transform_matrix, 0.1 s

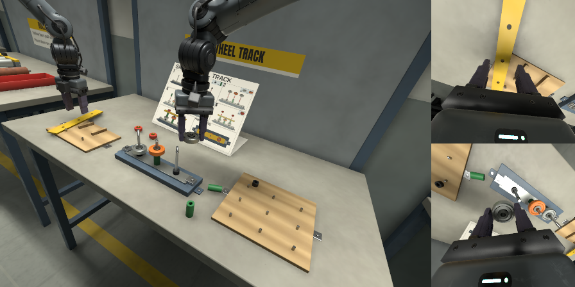R 323 -130 993, 1 -1 -100, -63 77 -1, 47. L 365 429 906, 0 0 -100, 24 -97 0, 56. Base. Camera -109 -365 1255, 82 30 -49, 41 -90 14
right matrix: -0.775 -0.632 0.005 0.323 -0.632 0.775 -0.006 -0.130 0.000 -0.008 -1.000 0.993; gripper: 0.047
left matrix: 0.970 0.241 0.000 0.365 0.241 -0.970 0.005 0.429 0.001 -0.005 -1.000 0.906; gripper: 0.056
base: 0.000 0.000 0.000

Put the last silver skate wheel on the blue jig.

right matrix: -0.760 -0.650 0.004 0.296 -0.650 0.760 -0.006 -0.110 0.001 -0.007 -1.000 0.995; gripper: 0.037
